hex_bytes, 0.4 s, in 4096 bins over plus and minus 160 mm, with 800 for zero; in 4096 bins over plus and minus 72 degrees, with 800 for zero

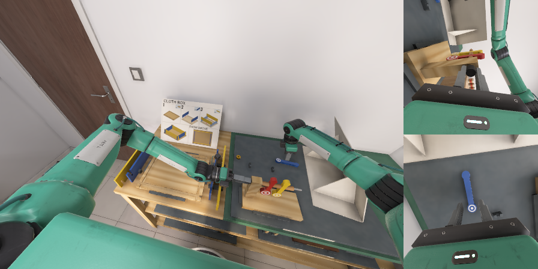R 496 628 488, 22 97 -6, -31 1 -95, 38. L 196 548 288, 98 3 -21, -4 -95 -31, 22. Base. Camera 720, 0 69 73, 100 0 0

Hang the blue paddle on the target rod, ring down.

7F47BC86A7EE81E7F8A817FB8057FD800800800FEF800800800
